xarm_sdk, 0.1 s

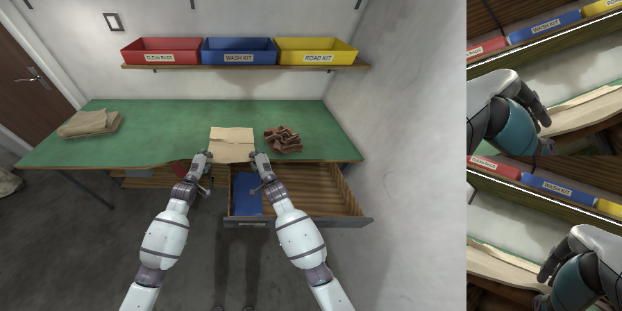R 722 -104 815, 72 28 -64, 67 0 74, 19, tips 22 37 153, 30 77 155, 6 77 155. L 725 128 809, 71 -27 -65, -67 0 -74, 18, tips 22 -39 154, 30 -78 155, 6 -77 155. Base. Head 0 49. Camera 182 0 1464, 66 0 -75, 0 -100 0
right.set_servo_cartesian([721.6, -103.6, 815.3, 130.8, -10.7, 101.9])
right.set_gripper_position(138)
right.move_thumb(21.5, 37.1, 153.4)
right.move_index(29.8, 76.9, 154.6)
right.move_middle(5.8, 76.7, 154.8)
left.set_servo_cartesian([724.7, 128.3, 808.7, -131.0, -10.4, -101.9])
left.set_gripper_position(131)
left.move_thumb(21.6, -38.7, 153.5)
left.move_index(29.7, -77.5, 154.6)
left.move_middle(5.8, -77.4, 155.3)
base.move(0.0, 0.0, 0.0)
head.move(0.0, 48.6)

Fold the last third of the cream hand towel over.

right.set_servo_cartesian([719.6, -103.6, 817.3, 130.8, -10.7, 101.9])
right.set_gripper_position(73)
right.move_thumb(21.5, 42.1, 153.4)
right.move_index(29.8, 71.9, 154.6)
right.move_middle(5.8, 70.7, 154.8)
left.set_servo_cartesian([722.7, 128.3, 810.7, -131.1, -10.4, -101.8])
left.set_gripper_position(65)
left.move_thumb(21.6, -43.7, 153.5)
left.move_index(29.7, -72.5, 154.6)
left.move_middle(5.8, -70.4, 154.3)
base.move(-0.1, 0.0, 0.0)
